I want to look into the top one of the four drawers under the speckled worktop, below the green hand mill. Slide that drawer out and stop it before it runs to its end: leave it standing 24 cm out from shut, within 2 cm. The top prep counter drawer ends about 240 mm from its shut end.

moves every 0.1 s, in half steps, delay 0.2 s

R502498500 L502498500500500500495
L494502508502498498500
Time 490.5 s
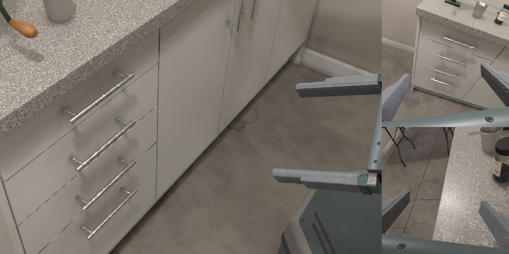C544 R498616517480557420419537547128e583619590 L543619374425548546529462588128e648646316

L481510522508496494488
L461522543514490490500
L438534564522484485489
L424540582526480481500
L416544590531480479489
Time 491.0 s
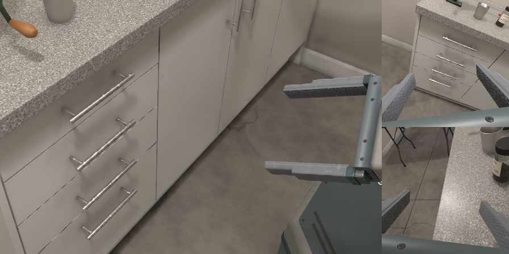C544 R498616517480557420419537547128e583619590 L537622379426549546523454586101e640650321

L414546592531478479500
L414548592531478479489
L414548592531478479500
L414548592531478479489
L414548590531478479500
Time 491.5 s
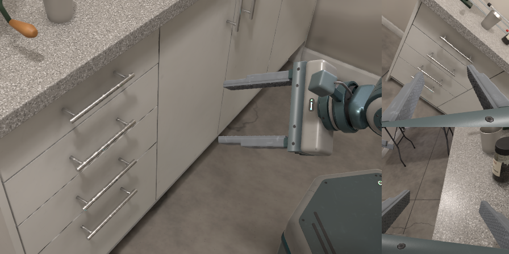C544 R498616517480557420419537547128e583619590 L519632398427551546502434576079e622659344

L414550590531478477489
L412552588531478477500
L412552586531478479489
L412554584531478479500
L412554582531476479500
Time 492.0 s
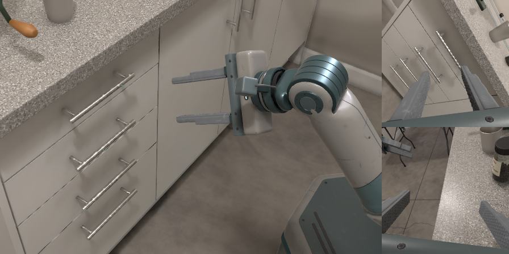C544 R498616517480557420419537547128e583619590 L500643417428553546479421558046e610663368

L412554578531478479500
L416554572528478481500
L429548558524482485500
L447538541518486488500
L467522521512490492500
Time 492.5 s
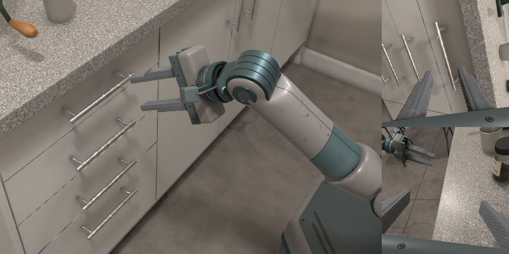C544 R498616517480557420419537547128e583619590 L482655434430554547460416536046e602661389

L486510508
hold
hold
hold
hold
